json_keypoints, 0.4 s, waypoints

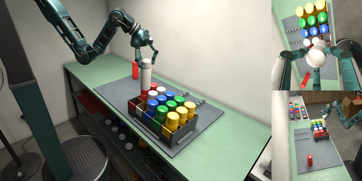R 385 -389 353, 19 -16 -97, -73 64 -25, 49, tips 0 -32 152, 29 16 152, -28 16 152. Base. Camera -98 -920 632, 53 67 -52, 78 -62 0
{"arm": {"points": [362.8, -370.0, 469.4, 410.4, -411.2, 361.7, 360.2, -367.6, 344.7], "thumb": [0.0, -31.9, 152.0], "index": [28.6, 16.5, 152.0], "middle": [-28.5, 16.4, 151.8]}, "base": [0.0, 0.0, 0.000]}

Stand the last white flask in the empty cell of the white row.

{"arm": {"points": [342.7, -387.9, 395.3, 382.6, -426.8, 285.6, 345.4, -390.4, 272.4], "thumb": [0.0, -18.0, 147.3], "index": [11.6, 4.5, 145.0], "middle": [-11.1, 6.8, 145.3]}}
